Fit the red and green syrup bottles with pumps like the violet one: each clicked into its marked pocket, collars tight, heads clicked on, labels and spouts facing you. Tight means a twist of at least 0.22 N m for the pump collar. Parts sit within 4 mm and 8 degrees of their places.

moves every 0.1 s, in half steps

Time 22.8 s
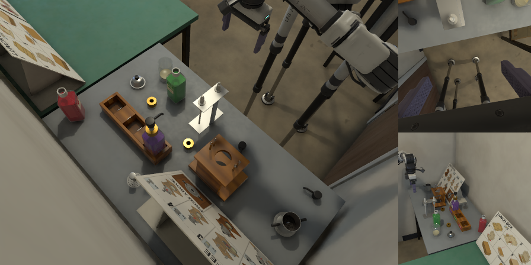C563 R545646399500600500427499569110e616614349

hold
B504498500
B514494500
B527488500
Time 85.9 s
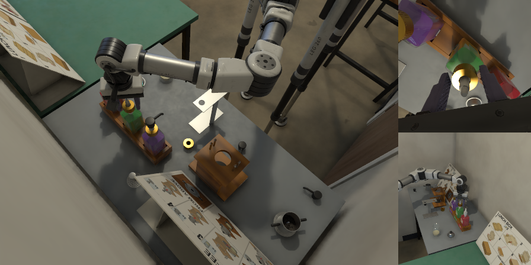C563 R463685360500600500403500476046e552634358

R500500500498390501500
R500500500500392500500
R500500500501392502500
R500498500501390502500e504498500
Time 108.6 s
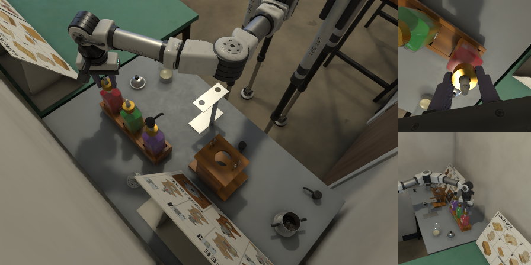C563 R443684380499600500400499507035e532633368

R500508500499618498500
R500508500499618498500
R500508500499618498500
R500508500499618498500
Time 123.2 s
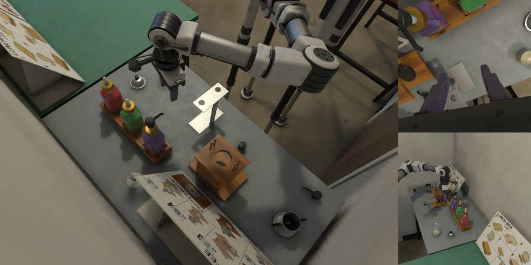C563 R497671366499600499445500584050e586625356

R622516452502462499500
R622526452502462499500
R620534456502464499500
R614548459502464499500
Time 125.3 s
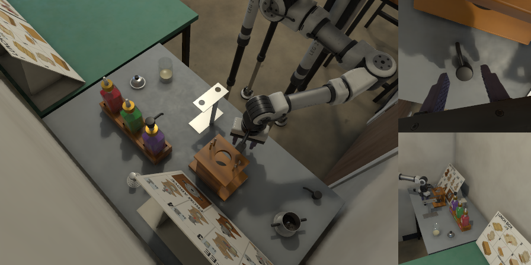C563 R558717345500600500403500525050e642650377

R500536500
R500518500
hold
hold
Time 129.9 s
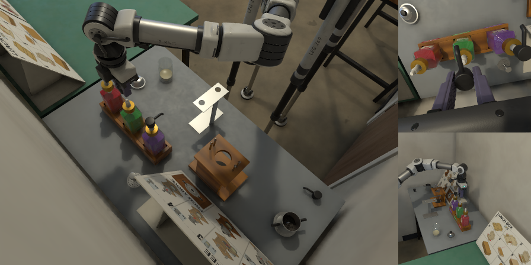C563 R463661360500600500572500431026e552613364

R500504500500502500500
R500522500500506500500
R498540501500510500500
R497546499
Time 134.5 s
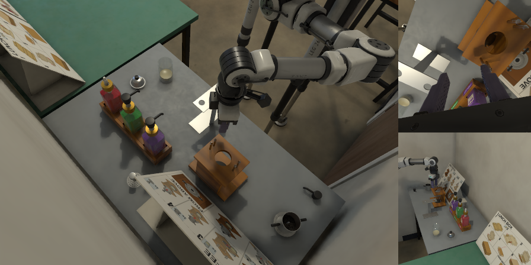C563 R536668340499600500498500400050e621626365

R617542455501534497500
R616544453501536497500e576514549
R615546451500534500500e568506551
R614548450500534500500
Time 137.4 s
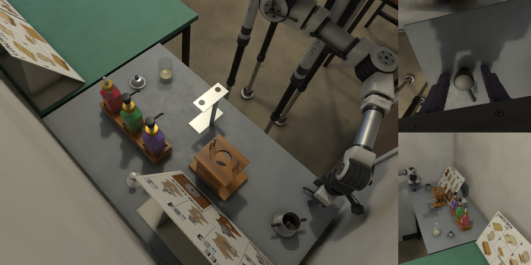C563 R618722303500600500432500427050e650655386

R500500500500500500460
hold
R500500500500500500462
hold
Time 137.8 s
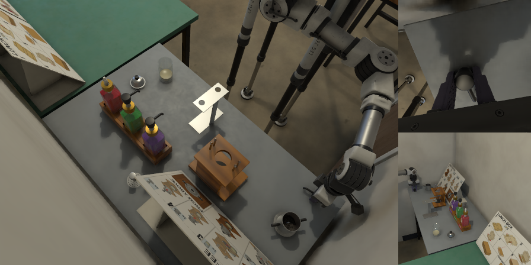C563 R618722303500600500432500427026e650655386

hold
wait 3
R500474500
R500448500e504482503
R497432502500502500500
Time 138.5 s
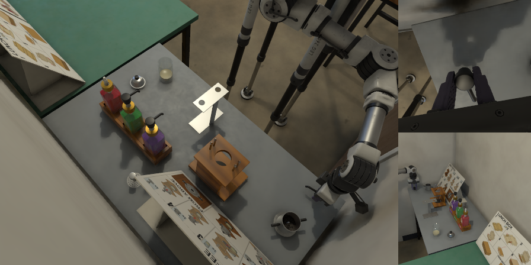C563 R618715303500600500432500427026e650653387

R488432507501504502500
R462432522500514500500
R429436537500526500500
R405444551500534500500
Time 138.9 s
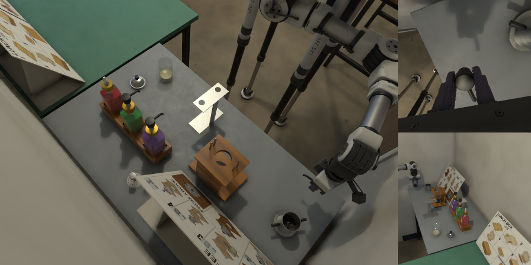C563 R608702308500600499423500436026e651646387

R394450557501538502500
R389454560503538501500
R387456561503538501500
R386460559502538499500
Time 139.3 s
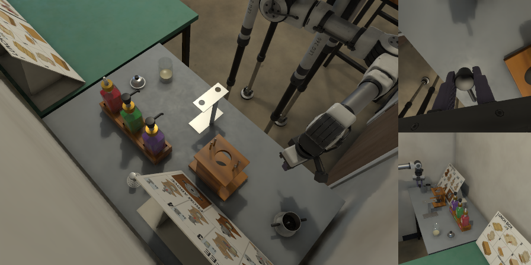C563 R585692321500600500409500459026e649641385

R386460559500540500500
R386460559501538502500
R386460559501538502500e452486456
R385462558503538501500
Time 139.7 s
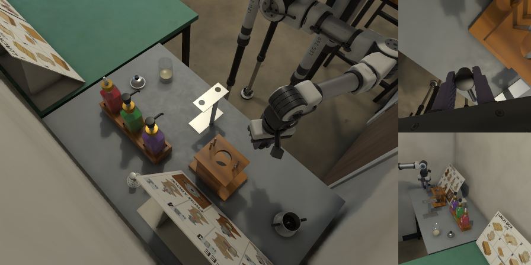C563 R562684333500600500401500486026e641636377

R385464556501538502500
R384464554500536500500
R384462554500536500500
R384464554500536500500
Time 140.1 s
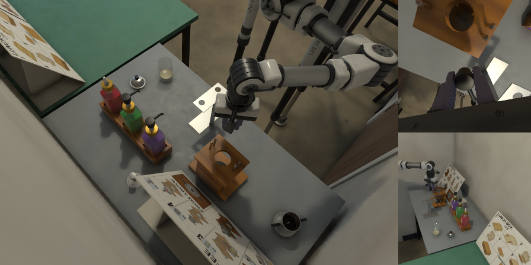C563 R537676344501600500401501512026e626632367

R383466552501536502500
R382468551501536502500
R381468549501536502500
R378470548500536500500
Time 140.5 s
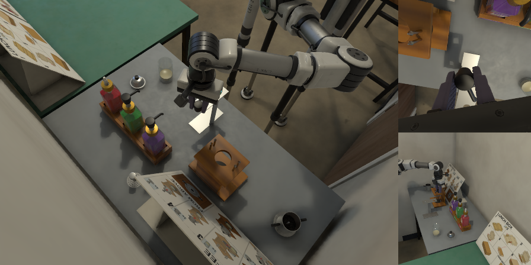C563 R513669354500600500407500538026e604627358

R378472548500536500500
R378474548500534500500
R377476546499534503500
R376480545499532503500
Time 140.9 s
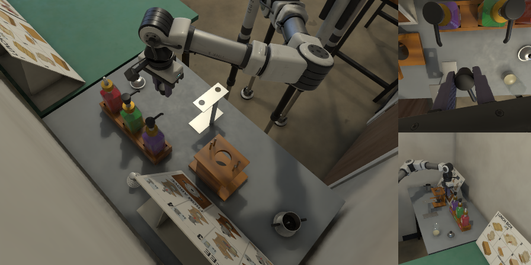C563 R487664364500600500420500559026e578623356

R376484545498532501500
R374488546500530500500
R374492546498528501500
R375496543499524503500
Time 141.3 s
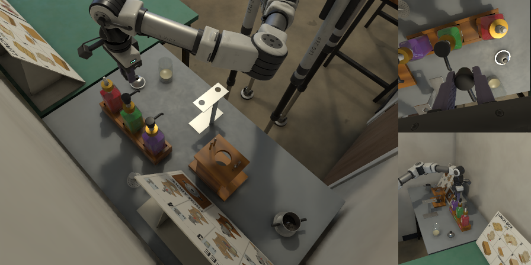C563 R461662374501600500434501575026e551622361

R380500540499520503500
R403502532499512503500
R434504521498508501500
R468502509
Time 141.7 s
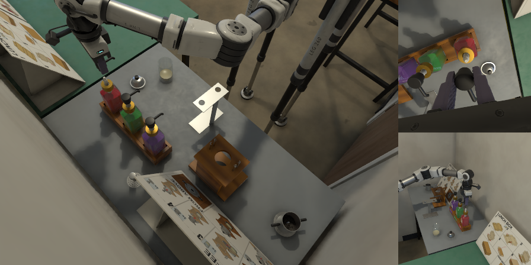C563 R444662380500600500441500581026e532622371

R489502501
hold
hold
R502522499500502500500
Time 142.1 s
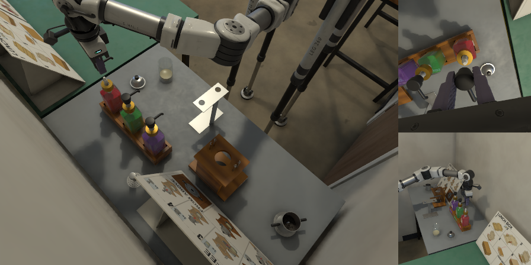C563 R443662380500600500441500581026e531622371

R503540501500504500500
R502546499
R500538500
R500530500
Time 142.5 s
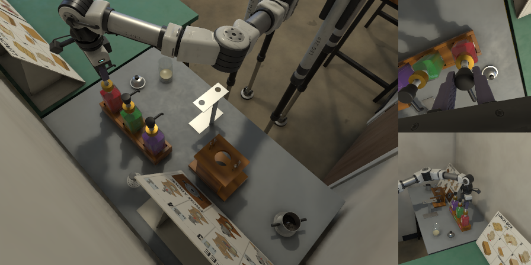C563 R443671380500600500442500581026e531626370

R500524500
R500514500
hold
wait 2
R500510500
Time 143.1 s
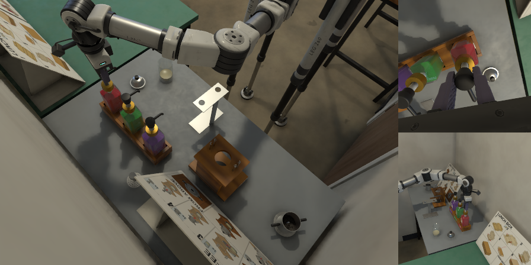C563 R443673380500600500442500581026e532628369

R500518500
R500526500
R501532502
R501536502
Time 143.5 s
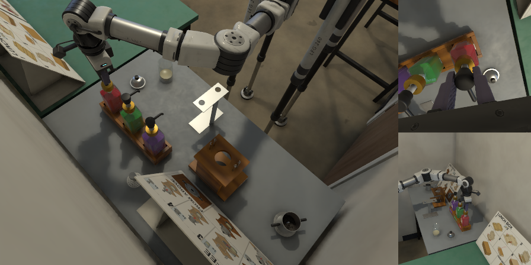C563 R443675380499600499442500581026e532629369

R501536502
hold
hold
R501526502
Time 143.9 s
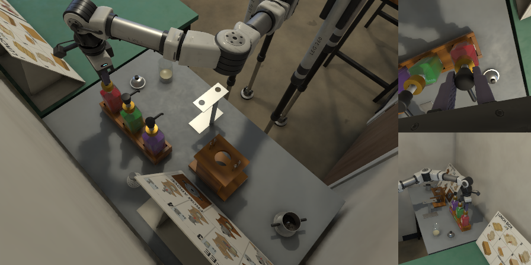C563 R443675380498600499442500581026e532629369

R501516502503500496516
R501514502
hold
hold
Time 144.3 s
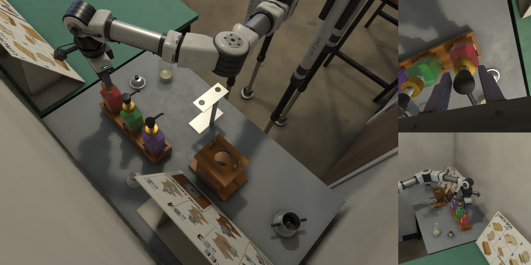C563 R443677380500600500442500581042e532630369

R500492500
R500476500
R500456500
R503430501
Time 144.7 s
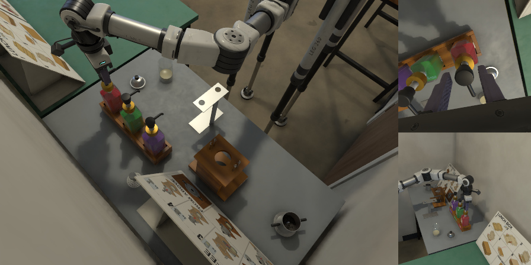C563 R443671380500600500442500581042e532627369

R508416502
R526420513
R547436522
R570456531
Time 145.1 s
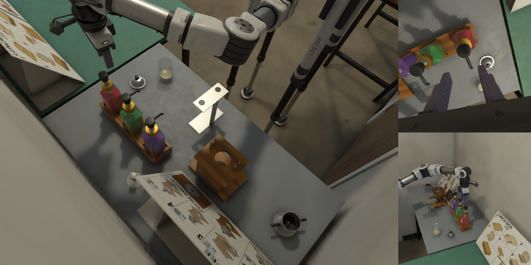C563 R450655383500600500442500581042e535619370

R585472537
R574488534
R552496523
R526502513
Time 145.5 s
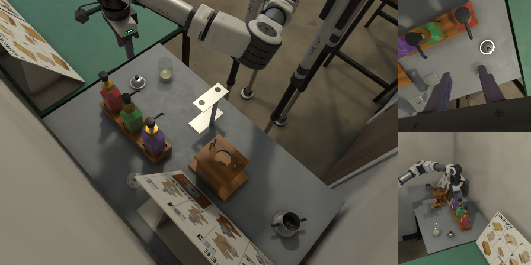C563 R463653389499600500442500581042e546617365

R509502504
hold
hold
hold
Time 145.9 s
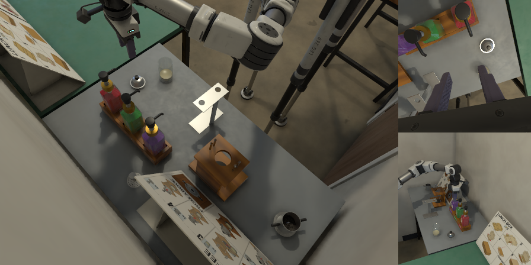C563 R464653389500600500442500581042e547617364

hold
hold
hold
hold
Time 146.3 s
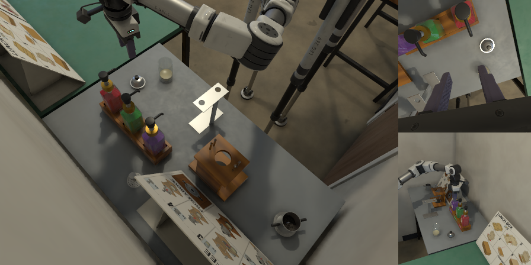C563 R464653389500600500442500581042e547617364

hold
hold
hold
hold
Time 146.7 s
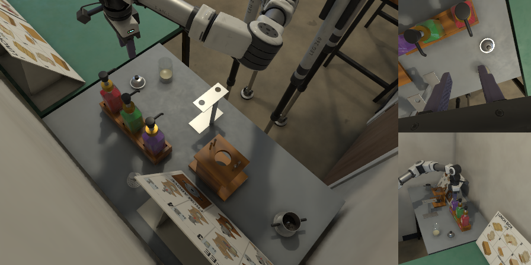C563 R464653389500600500442500581042e547617364

done
